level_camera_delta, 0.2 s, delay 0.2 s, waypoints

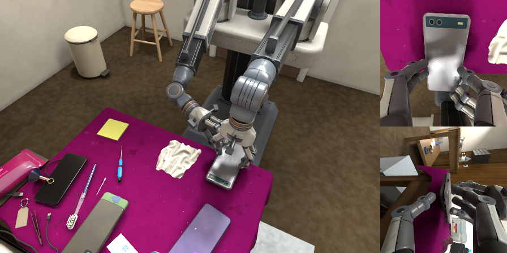R 121 621 488, 65 19 -73, 13 -98 -14, 31, tips 0 -24 144, 12 24 146, -12 24 146. L 130 598 420, -2 100 1, -89 -3 46, 56, tips 0 36 146, 12 -37 147, -12 -37 147. Camera 629, 1 75 67, 100 -2 0

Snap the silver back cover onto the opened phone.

R516502492501499500502t500499502i500500501m500500501 L500499501499500499486t500484497i500513498m500513498
